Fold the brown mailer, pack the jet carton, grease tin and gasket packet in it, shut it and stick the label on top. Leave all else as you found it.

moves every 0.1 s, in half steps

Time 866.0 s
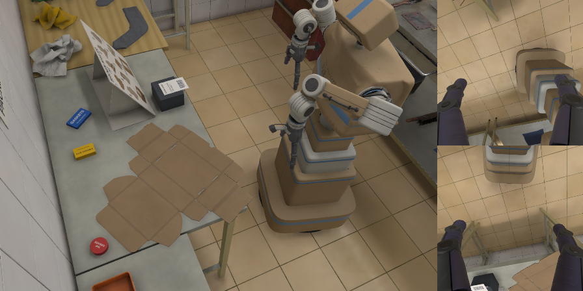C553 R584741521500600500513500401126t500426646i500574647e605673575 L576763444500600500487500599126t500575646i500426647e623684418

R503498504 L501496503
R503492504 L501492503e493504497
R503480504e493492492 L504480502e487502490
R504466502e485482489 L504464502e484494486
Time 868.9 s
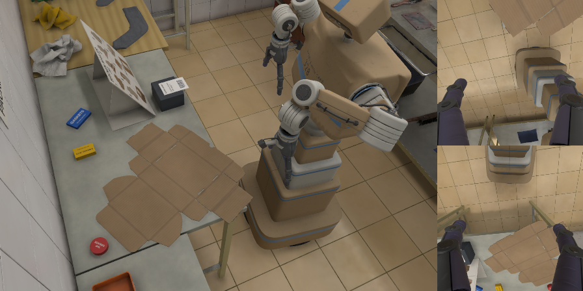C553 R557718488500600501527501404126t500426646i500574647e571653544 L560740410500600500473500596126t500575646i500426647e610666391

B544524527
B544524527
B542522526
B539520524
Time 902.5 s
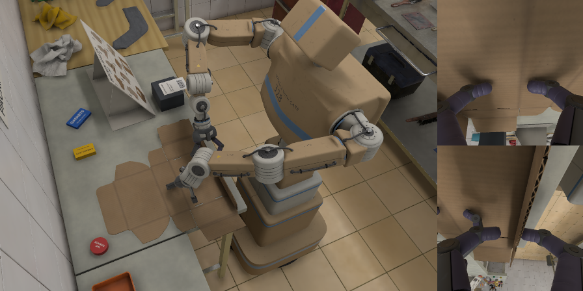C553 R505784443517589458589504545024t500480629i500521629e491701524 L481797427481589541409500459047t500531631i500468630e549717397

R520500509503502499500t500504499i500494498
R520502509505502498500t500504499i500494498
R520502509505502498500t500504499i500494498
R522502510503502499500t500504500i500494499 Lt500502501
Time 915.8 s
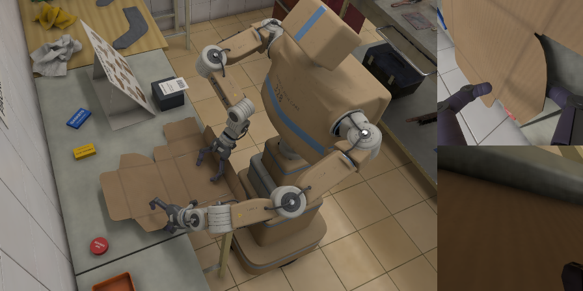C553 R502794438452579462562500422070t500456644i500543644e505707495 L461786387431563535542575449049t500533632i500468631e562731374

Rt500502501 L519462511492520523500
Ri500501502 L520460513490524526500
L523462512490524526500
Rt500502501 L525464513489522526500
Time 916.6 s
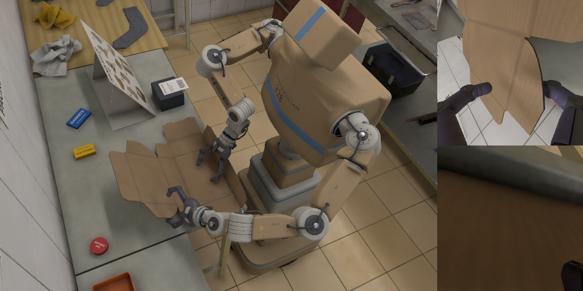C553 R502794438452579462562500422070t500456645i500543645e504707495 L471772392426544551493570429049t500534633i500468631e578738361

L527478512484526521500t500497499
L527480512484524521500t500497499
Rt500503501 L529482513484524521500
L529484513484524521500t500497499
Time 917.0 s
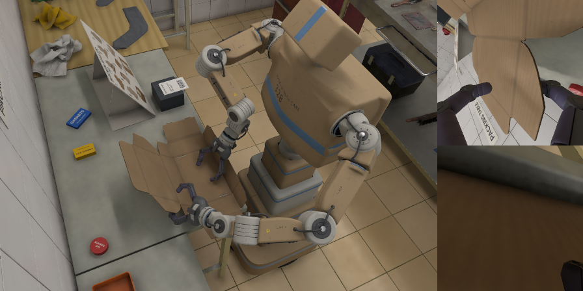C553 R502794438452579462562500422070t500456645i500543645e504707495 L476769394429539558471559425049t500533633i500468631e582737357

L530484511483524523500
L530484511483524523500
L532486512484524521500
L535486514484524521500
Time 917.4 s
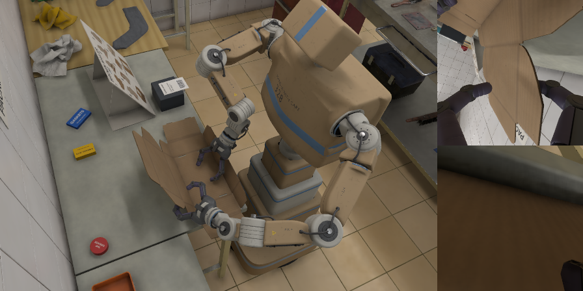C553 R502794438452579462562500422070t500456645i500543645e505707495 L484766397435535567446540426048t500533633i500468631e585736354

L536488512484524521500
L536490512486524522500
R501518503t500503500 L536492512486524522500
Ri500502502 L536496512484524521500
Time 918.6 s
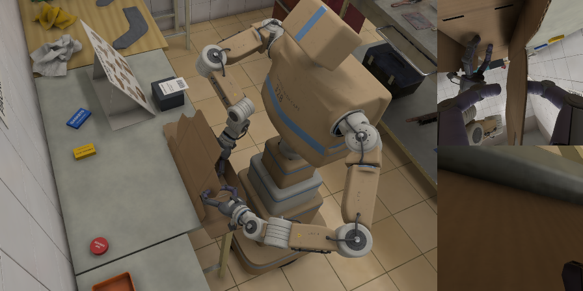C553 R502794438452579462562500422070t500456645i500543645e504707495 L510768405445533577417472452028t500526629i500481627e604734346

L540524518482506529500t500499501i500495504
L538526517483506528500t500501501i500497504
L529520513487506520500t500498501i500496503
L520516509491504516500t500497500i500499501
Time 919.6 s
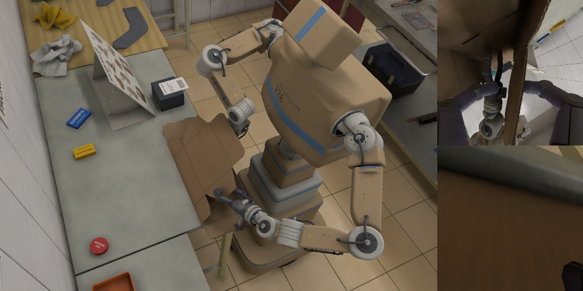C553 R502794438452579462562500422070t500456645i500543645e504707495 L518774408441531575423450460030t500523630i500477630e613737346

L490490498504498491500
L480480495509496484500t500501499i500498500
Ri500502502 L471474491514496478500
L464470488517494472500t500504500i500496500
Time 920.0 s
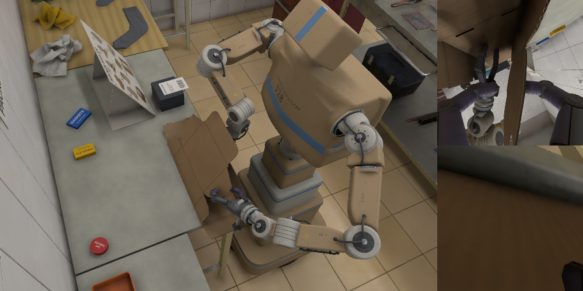C553 R502794438452579462562500422070t500456645i500543645e504707495 L514771406443532576419462456032t500524630i500476631e609736346

Rt500504501 L460472486518494471500t500504500
L458476486519494471500t500506500i500495500
Rt500504500 L456480487520494470500t500505500
L456484487518492469500t500505501i500496500
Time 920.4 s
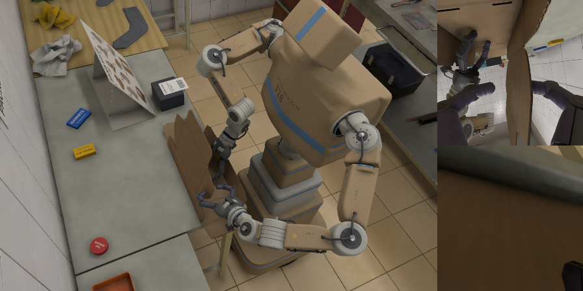C553 R502794438452579462562500422070t500456645i500543645e504707495 L504766403447533578415488448043t500531630i500471631e598734348

L457488487518488471500
L460490491518484475500t500502500
L464494493517480477500
L466496493516478479500t500500499
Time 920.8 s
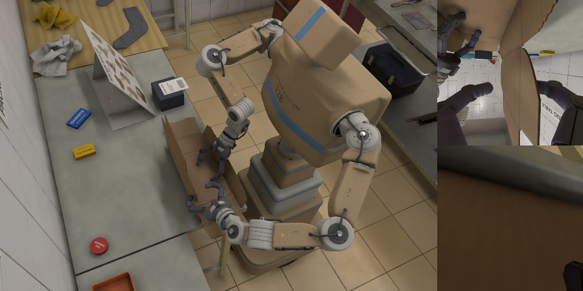C553 R502794438452579462563500422070t500456645i500543645e504707495 L496764400446533578420510441049t500534630i500469631e591733350

L466500493514476478500t500499499
L470502489513478480500t500498500
L484504471506490492500t500498500
Ri500502501 L499508449497502503500t500498500
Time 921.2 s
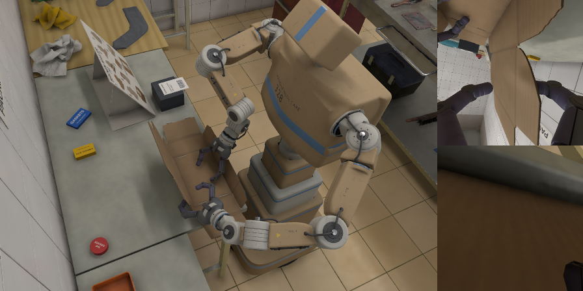C553 R502794438452579462563500422070t500457645i500543645e504707495 L489765396440533572433528431047t500533630i500469631e588734352

L508512438492508507500
L511510437492510512500t500499500
L509508447493510510500
L506504461495508506500
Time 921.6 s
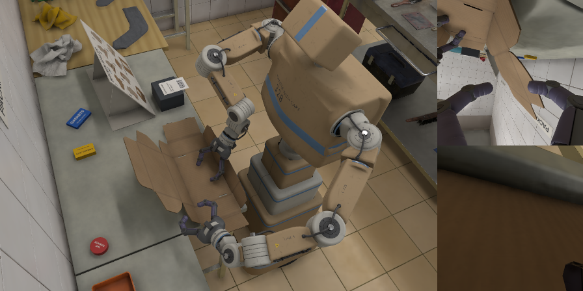C553 R502794438452579462562500422070t500456644i500543645e504707495 L491768383442533575427521434046t500532630i500469631e584728352

L504500482497504503500
Rt500503501 L502498495497500501500
hold
hold
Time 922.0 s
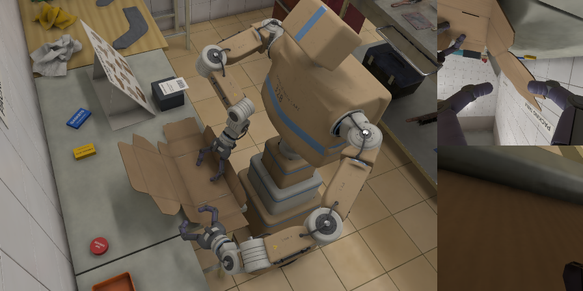C553 R502794438452579462562500422070t500456645i500543645e504707495 L492768379443533575426518436046t500531630i500469631e582727353

hold
hold
L498498504
L498500504
Ri500502502
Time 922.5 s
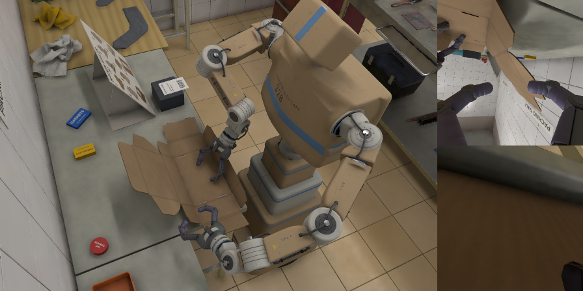C553 R502794438452579462562500422070t500456645i500543645e505707495 L491768379443533575426518436046t500531630i500469631e582727353

hold
hold
Ri500502502 Lt500503502i500497502
Lt500519508i500481509
Lt500542507i500454509
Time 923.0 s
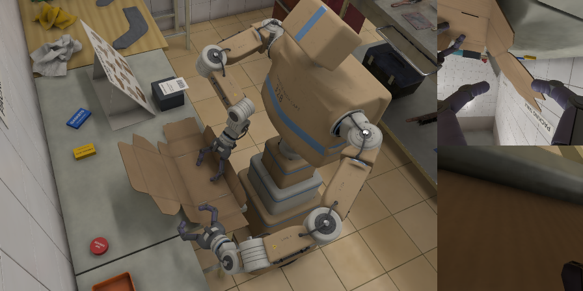C553 R502794438452579462562500422070t500456645i500543645e504707495 L491768379443533575426518436069t500543636i500458637e582727353

Lt500557498i500439498
Rt500504500 Lt500549488i500449488
Lt500529488i500471487
hold
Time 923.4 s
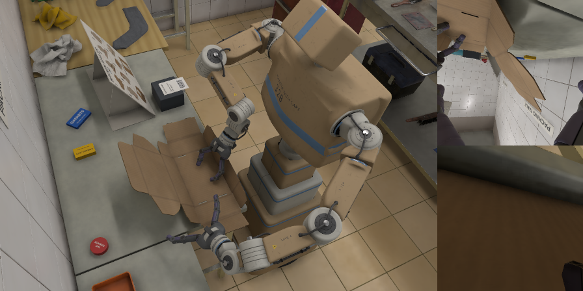C553 R502794438452579462562500422070t500456645i500543645e504707495 L491768379443533575426518436126t500600627i500399630e582727353

hold
hold
L506500507500504496500
L511506514500510491500
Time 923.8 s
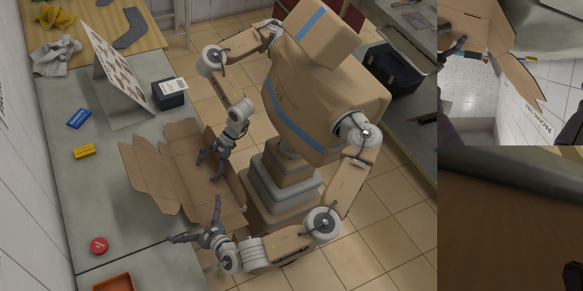C553 R502794438452579462562500422070t500456645i500543645e504707495 L492769380444534576425519436126t500601626i500398628e581726353

L519512522498518484500
Ri500502501 L523514526498522479500
L527516528497524477500
L531518529497528477500
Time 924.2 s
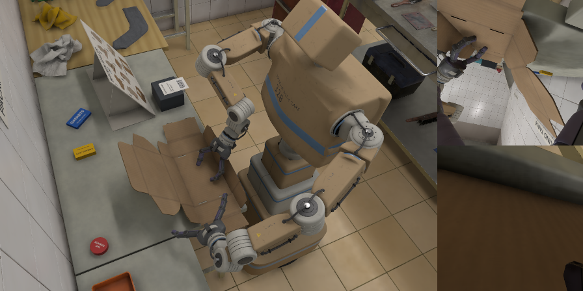C553 R502794438452579462562500422070t500457645i500543645e504707495 L498773385465542584419531450126t500602626i500398628e572721359

L530516531497528477500
L527516532497526477500
L517516536500518480500
L505512544504510486500
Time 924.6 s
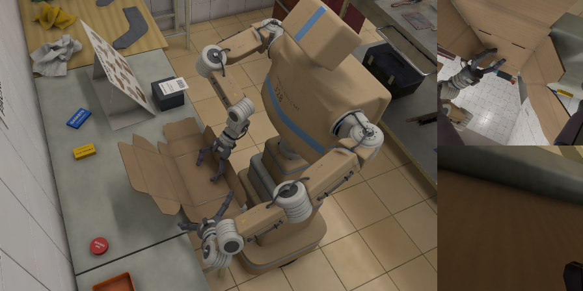C553 R502794438452579462562500422070t500457645i500543645e504707495 L502777393486546588418543464126t500602626i500398628e563721368

L495510546506504492500
L489508543506498496500
L487506544507496499500
Rt500503501 L489506543
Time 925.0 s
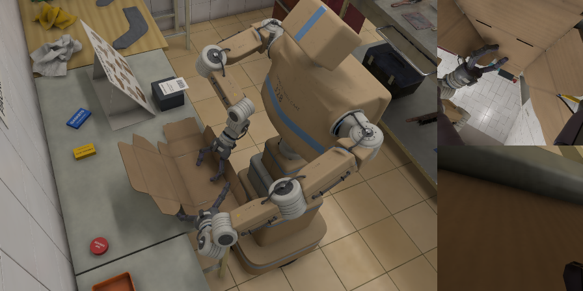C553 R502794438452579462562500422070t500457645i500543645e504707495 L500779402487542590419548466126t500602626i500398628e561724372

Ri500501502 L493502541503498499500
L498498534i500501501
L507496523500500500500t500497502i500505504
L517494516498500504500t500494505i500509507
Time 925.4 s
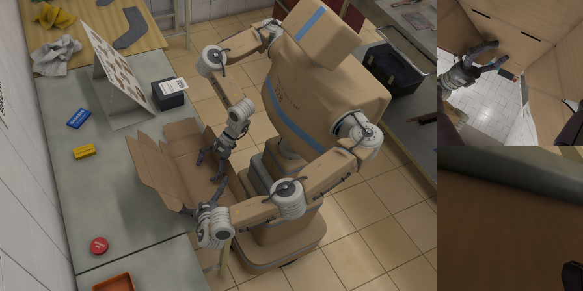C553 R502794438452579462562500422070t500456645i500543645e505707495 L499779407486542590419547465126t500601626i500399630e561723372

L521494512496502505500t500494505i500509507
L523496508492504507500t500493505i500508506e518496475
Rt500504500 L519502506484506511500t500493505i500509505
L517506506476508514500t500497502i500504501
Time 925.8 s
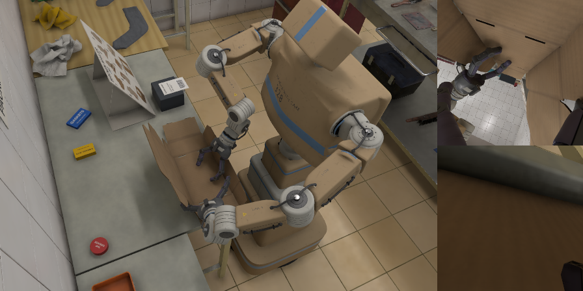C553 R502794438452579462562500422070t500456645i500543645e505707495 L503779408485548586415539464126t500594632i500409637e566722365

L514508504470508517500t500496503i500505501
L512510503468508518500t500503498i500505502
L509510500470508517500t500500501i500510505
L508510497473508516500t500499501i500510506
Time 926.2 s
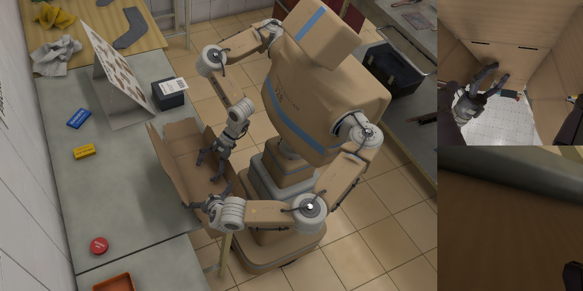C553 R502794438452579462562500422070t500456645i500543645e504707495 L505782408482566573409516463126t500594632i500419641e572720359

Ri500502501 L508508497477508516500
L507506499481506513500t500497502i500505503
L505506498483504514500t500497502i500504502
L503506499482502516500t500491506i500509504
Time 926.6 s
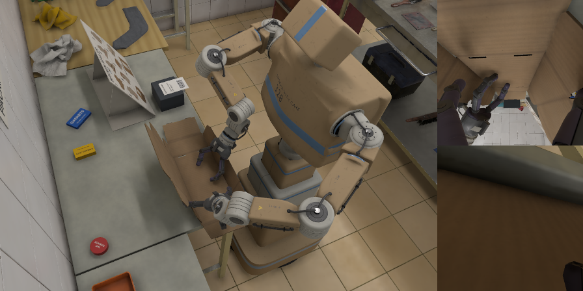C553 R502794438452579462562500422070t500457645i500543645e504707495 L506785407477574564406500465126t500591634i500425645e576719355

Rt500504501 L500510500478500519500t500492506
L499514502475500522500t500493505i500507503
L499516502479500523500t500492506i500489496
Rt500504500 L498516504482500520500i500487495
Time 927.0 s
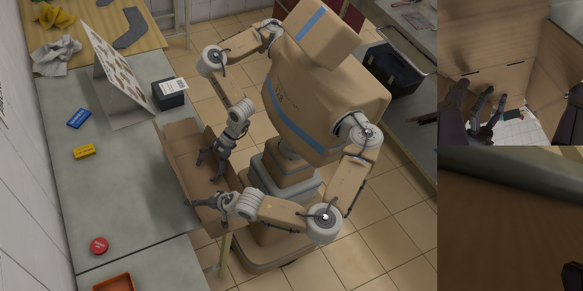C553 R502794438452579462562501422070t500456645i500543645e505707495 L505788405463578551408479466126t500585640i500426646e581721352

L499512506488500517500t500493505
R501514503 L501512507492502512500t500493505
R503502503 L502508505498502505500t500493504
R505482504
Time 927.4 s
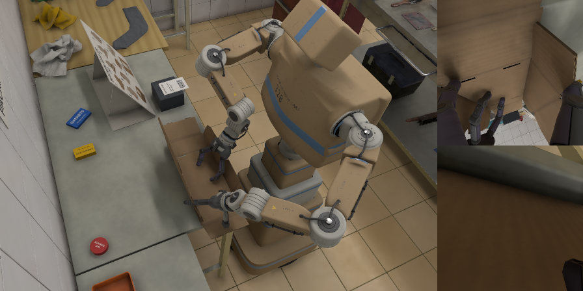C553 R502793438452580462562500422069t500458645i500543645e504707495 L505789405457577547411471466126t500582643i500419643e584723351

R506448505t500503500e502460501 L504508506t500494503
R506418507t500492501i500506501e506428505 Lt500495502
R503410517500492500500t500487501i500508500e500412524 Li500502501
R500416529500484500500t500488501i500507500e487422549
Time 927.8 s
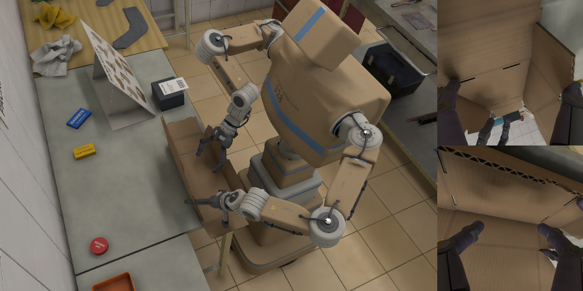C553 R503777441454580460565500424083t500450646i500550647e505693498 L505789405457577548410471467126t500579644i500418643e584722351

R490442542500476500500e465452578 Lt500498501i500502500
R484470550500468500500
R482480551500466500500 Lt500499500i500502500
R484484550498466499500 Lt500499500
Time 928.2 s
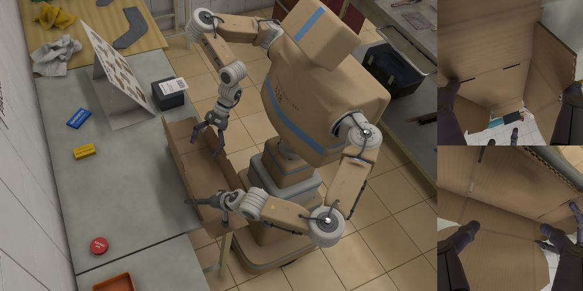C553 R500770450464580451581500441089t500447646i500553647e496686517 L505789406458577548410471467126t500580643i500418642e584723351

R484484550498464499500
R483482552500464500500 Lt500499500
R483484552500464500500 Lt500497502
R482484549500464500500 Lt500494503i500506503
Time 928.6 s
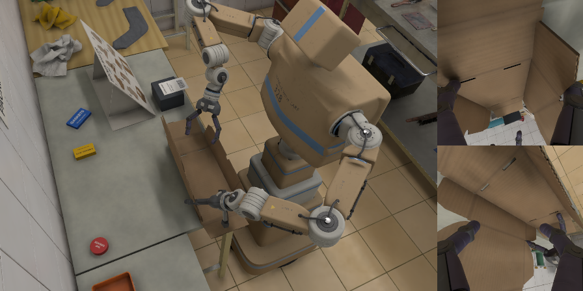C553 R496767461479580443594500465089t500447646i500553647e491691545 L505789406458577548410471467126t500580643i500419642e584722351

R482486549498464499500
R481490546498464499500t500495500i500505500e517520589
R476496544499464502500t500490500i500510500e518516572
R473504541497466501500e517518554
